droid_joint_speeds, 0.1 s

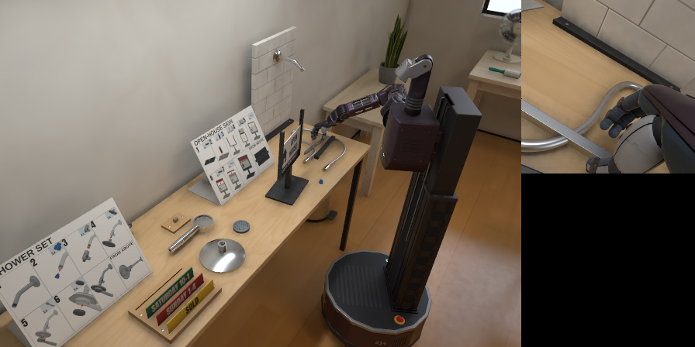R joints 116 110 -143 108 46 -32 60, 349 -468 38, 12 20 -97, 85 -52 0, 31, tips 12 18 105, 18 62 105, 4 61 105, -11 62 102, -23 63 92. Torso joints 630. Base. Camera 491 1464 1161, 6 -81 -58, -100 -9 3

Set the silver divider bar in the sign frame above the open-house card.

[-0.27, -0.29, -0.16, -0.14, -0.47, 0.36, 0.71, 0.69, 0.001, 0.020, -0.005, 0.001, -0.017, 0.000, 0.000, 0.000, 0.000, 0.000, -0.010, 0.000, 0.000, -0.010, 0.000, -0.002, 0.000, 0.000, 0.00]
